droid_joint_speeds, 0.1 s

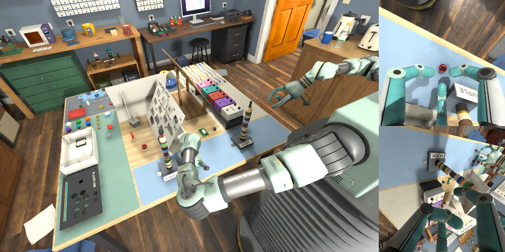R joints 81 50 -84 132 90 -63 37, 433 -66 259, 27 60 -75, 31 68 66, 50, tips 0 28 103, 31 17 147, -31 17 147. L joints 27 67 -43 102 96 -97 23, 392 445 31, 0 0 -100, -83 56 0, 31, tips 0 24 133, 20 -12 133, -21 -12 132. Torso joints 414. Base. Camera -76 629 857, 67 -26 -70, -42 -91 -5

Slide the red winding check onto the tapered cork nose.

[0.00, 0.00, 0.00, 0.00, 0.00, 0.00, 0.00, 0.65, 0.000, 0.000, 0.000, 0.000, 0.000, 0.000, 0.000, 0.000, 0.000, -0.08, -0.08, -0.01, -0.12, -0.15, 0.13, -0.11, 0.78, 0.000, 0.000, 0.000, 0.000, 0.000, 0.000, 0.000, 0.000, 0.000, 0.000, 0.000, 0.000, 0.00]
